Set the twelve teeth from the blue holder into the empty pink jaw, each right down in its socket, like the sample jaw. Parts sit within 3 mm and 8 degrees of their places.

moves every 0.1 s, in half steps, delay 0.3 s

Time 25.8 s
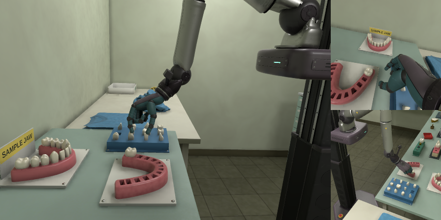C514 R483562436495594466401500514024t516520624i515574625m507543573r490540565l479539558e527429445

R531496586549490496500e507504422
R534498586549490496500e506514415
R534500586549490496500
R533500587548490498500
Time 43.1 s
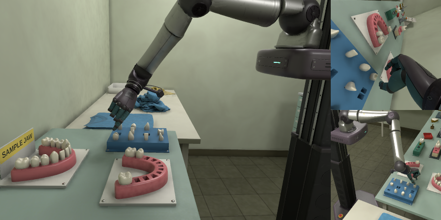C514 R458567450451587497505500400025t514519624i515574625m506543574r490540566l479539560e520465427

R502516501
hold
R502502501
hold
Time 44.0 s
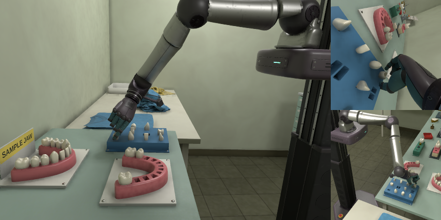C514 R458575450451587498504500400024t514519624i515574625m506543574r490540566l479539560e520469429

hold
Rt500503500i500495500
Rt500503500i500495500
Rt500503500i500495500
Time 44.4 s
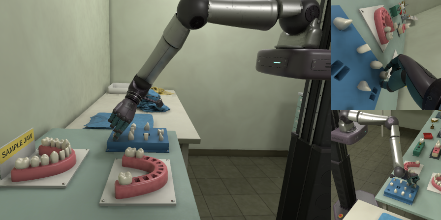C514 R458575450451587498504500400016t515525624i515568625m506543574r490540566l479539560e520470429

R502490501t500499500i500499500
R502478501t501506499i501494498m500500499r500500499l500500499
R502458501t501513497i502488496m500500497r500500497l501500497
R504440497t502518495i503484495
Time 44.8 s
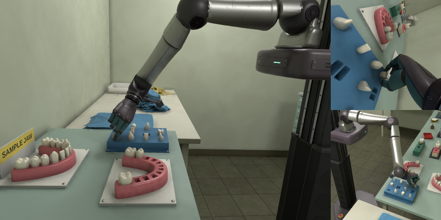C514 R458575450450587498504500400012t515527624i515564626m506543574r490540566l479539560e520470429

R509426482500496500500m500500497r500500497l501501497
R518420462501492498500t502517495i502484495m500500497r500500497l501501497
R531430428501488498500m500500497e523444431
R541446400500486500500m500500497r500500497l500500498
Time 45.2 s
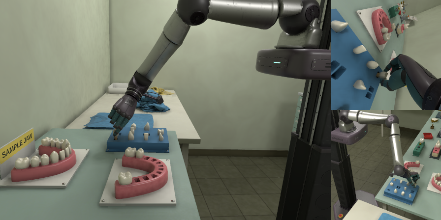C514 R458568450450587498505500400009t515529624i516563625m506543571r490540563l479539557e520464427

R549464381500484500500m500500497l500500498
R551478373500484500500m500500497r500501497l500500498
R552488371500482500500
R553494370498482499500m500500497r500501498l500501499
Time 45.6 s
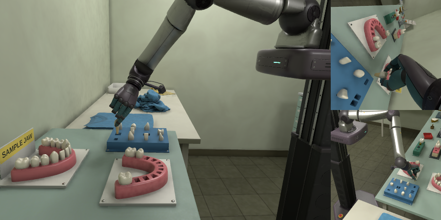C514 R463559439451587495510500401010t515529624i515563625m507544568r490540560l479540554e525455415

R554498370498482499500
R554498370498482499500e551480425
R554498370500482500500m500501499r499501499l500501499
R553498370500482500500
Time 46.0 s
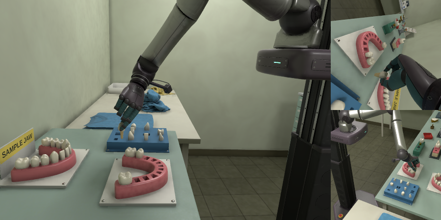C514 R470557418452587490520500402010t515529624i515563625m507544564r490541557l479540552e531450403

R552500371500482500500
R552502376500482500500
R543508396500484500500
R534514423500484500500e527510467
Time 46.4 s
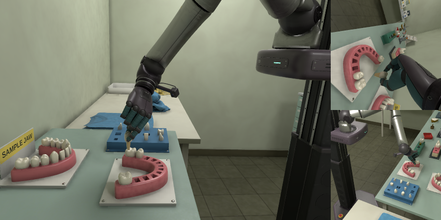C514 R480557395453587485530500405010t515529624i515563625m507544563r490542556l478542551e540446392

R521528455498486499500e511526479
R511538479498488499500
R505538494
R502530501
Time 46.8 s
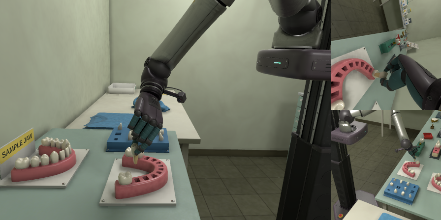C514 R485559381454587482537500407010t515529624i515563625m507545563r490542556l478542551e545447385

R501520503
R502512501
hold
hold
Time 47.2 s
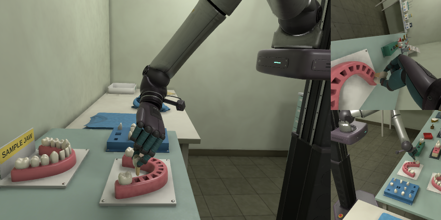C514 R486564379456587479541500409010t515529624i515563625m507545563r490542556l478542551e544452385

hold
hold
R503506504499500502500
R503514504496502503500
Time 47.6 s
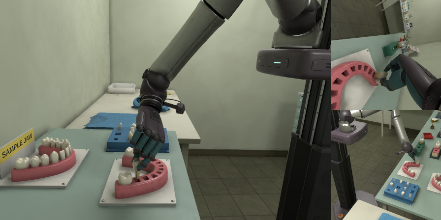C514 R486566379456587479541500409010t515529624i515563625m507545563r490542556l478542551e544452386

R503524504
R503530504
R501532503
R503530504
R502526501
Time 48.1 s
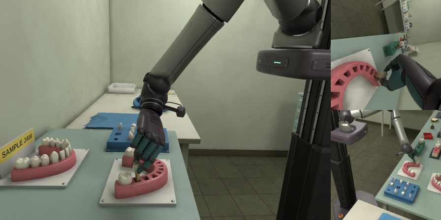C514 R486569379455586478541499409010t515529624i515563625m507545563r490542556l478542551e542455386

R502520501
hold
hold
hold
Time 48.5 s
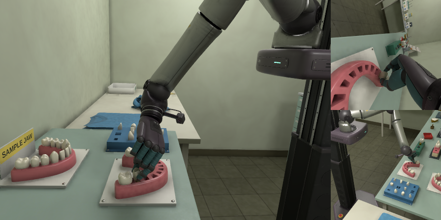C514 R486573379454586478541499409010t515529624i515563625m507545563r490542556l478542551e541458387

R503500504t502513496i502488496r500501499
R503496504t501504499i501496499r500501500
R503486504t500499500i500501500r500499500
R502472505t500497500i500503500r500499500
R498450521500502500500t500495500i500505500
